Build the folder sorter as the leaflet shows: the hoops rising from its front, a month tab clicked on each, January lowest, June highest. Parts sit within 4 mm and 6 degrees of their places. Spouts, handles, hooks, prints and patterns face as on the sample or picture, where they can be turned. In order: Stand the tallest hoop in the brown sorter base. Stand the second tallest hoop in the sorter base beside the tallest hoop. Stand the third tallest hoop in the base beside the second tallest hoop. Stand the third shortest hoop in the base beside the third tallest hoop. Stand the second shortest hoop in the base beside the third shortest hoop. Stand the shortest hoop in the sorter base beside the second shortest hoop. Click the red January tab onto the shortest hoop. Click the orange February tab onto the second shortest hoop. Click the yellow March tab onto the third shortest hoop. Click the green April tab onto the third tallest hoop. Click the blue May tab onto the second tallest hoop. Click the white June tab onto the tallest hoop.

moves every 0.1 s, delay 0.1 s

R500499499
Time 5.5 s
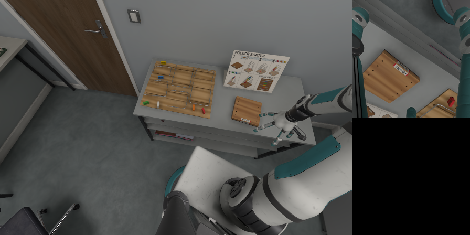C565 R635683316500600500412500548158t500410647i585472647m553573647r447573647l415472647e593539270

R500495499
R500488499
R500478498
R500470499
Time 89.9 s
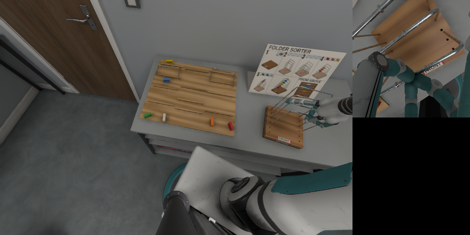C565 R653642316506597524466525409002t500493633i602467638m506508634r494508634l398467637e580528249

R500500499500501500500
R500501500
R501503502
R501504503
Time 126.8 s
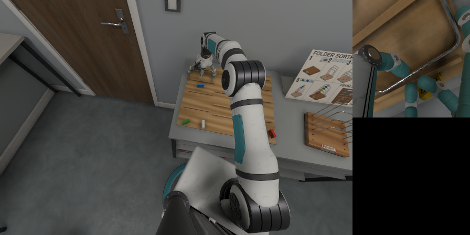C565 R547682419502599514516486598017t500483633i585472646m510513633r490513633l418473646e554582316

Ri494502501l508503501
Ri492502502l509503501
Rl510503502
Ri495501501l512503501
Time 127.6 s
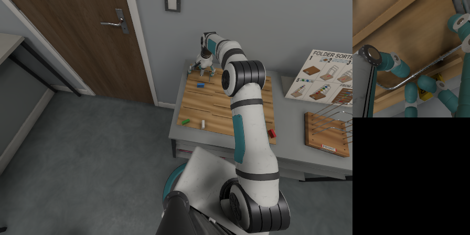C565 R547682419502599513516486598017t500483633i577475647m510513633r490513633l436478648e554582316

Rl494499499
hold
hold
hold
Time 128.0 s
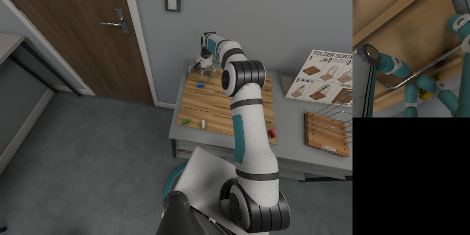C565 R547682419502599514516486598017t500484633i577475647m510513633r490513633l431478647e554582316

R501495499
R500491499501500499500
R494488500504500498500
R488488501506499496500
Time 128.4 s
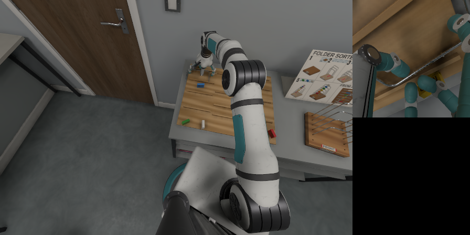C565 R547681419503599514516486598017t500483633i577475647m510513633r490513633l431478647e553581316

R487492501506498496500
R490496501506498496500
R494498500
hold
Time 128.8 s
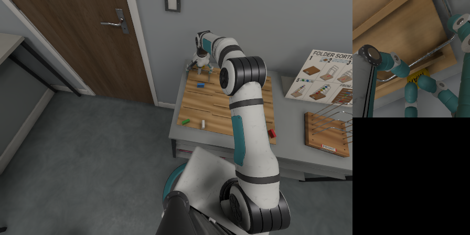C565 R542678421508597523513477596017t500483633i577475647m510513633r490513633l431478647e550576313

hold
hold
Ri511497497l493498500
Ri513496496l487496497
Ri513496495l487496497
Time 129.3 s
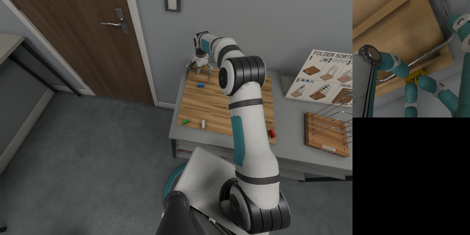C565 R542678421508597524512476596017t500483633i582473646m510513633r490513633l428477647e549576313

Ri510497496l488496497
Ri508497497l492497498
Ri506498498l494498499
Ri504499498l494498499
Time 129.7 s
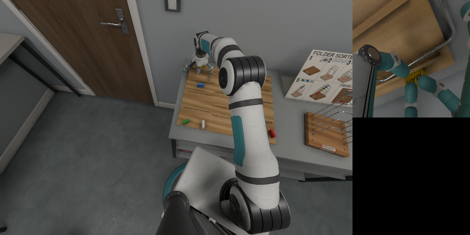C565 R542678421508597523512476596017t500483633i595469641m510513633r490513633l414472644e549576313

Rl494498499
Rl494498498
Rl494498497
Rl495498498
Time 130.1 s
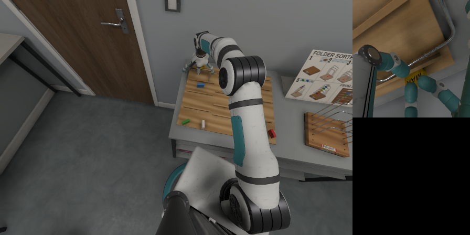C565 R542678421508597523512476596017t500483633i597469640m510513633r490513633l407470642e549576313

hold
R500499499
R500502499
R500505498
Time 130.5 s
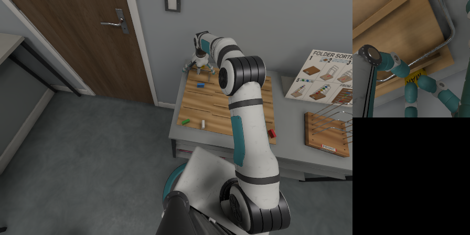C565 R542678421508597523512476596017t500483633i598469640m510513633r490513633l403468640e549576313

R501508498
R501510498500500501500
R500509499
R500505499
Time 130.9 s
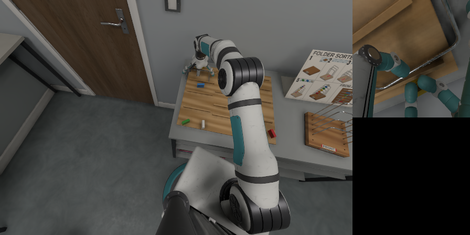C565 R542683421507597523513476596017t500483633i598469640m510513633r490513633l403468640e549578314

hold
hold
hold
Ri487504507l512504506
Ri486504506l510504505
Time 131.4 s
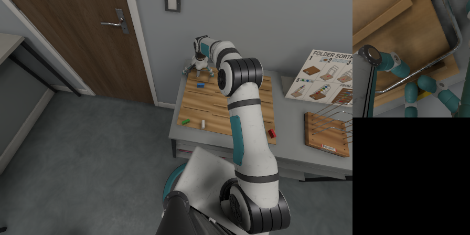C565 R542683421507597523513476596017t500483633i596469641m510513633r490513633l404469641e549579314

Rl509503504
Ri492502502l506502502
Ri492503502l506502501
Ri491503502l506502501
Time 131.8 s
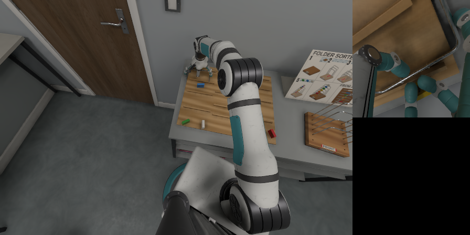C565 R542683421507597523513476596017t500483633i583473646m510513633r490513633l414472645e549579314

Ri489503502l507502501
Ri488503503l510502502
Rl512502503
Ri490501502l513502504
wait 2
